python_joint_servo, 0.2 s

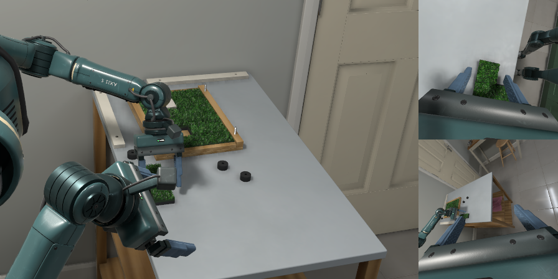R joints -14 53 59 140 -84 89 29, 332 -337 368, 70 40 -59, 18 -90 -40, 110. L joints 47 44 -63 86 -98 71 -60, 476 181 36, -2 -41 -91, -100 4 0, 71. Torso joints 467. Base. Camera 85 -1105 1001, 31 79 -53, 94 -32 7
right.servo_j([-0.247, 0.925, 1.037, 2.447, -1.470, 1.555, 0.500])
right.gripper.move(0.110)
left.servo_j([0.829, 0.763, -1.095, 1.502, -1.706, 1.232, -1.050])
left.gripper.move(0.071)
torso.move(0.467)
base.move(0.000, 0.000, 0.000)

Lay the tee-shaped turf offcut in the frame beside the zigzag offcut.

left.servo_j([0.822, 0.750, -1.101, 1.489, -1.717, 1.219, -1.052])
